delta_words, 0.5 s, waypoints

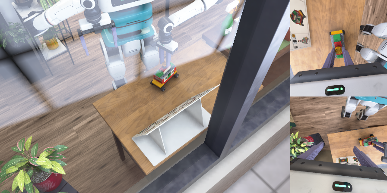R -247 843 909, 0 100 0, 94 0 34, 128. L 58 1062 1007, 0 100 -1, -76 0 65, 30. Base. Camera 1215, -4 81 59, 100 5 0

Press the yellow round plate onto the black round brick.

R right 1 near 1 tipaway 0 L right 2 down 1 away 2 tipaway 0 close 10 B500500500
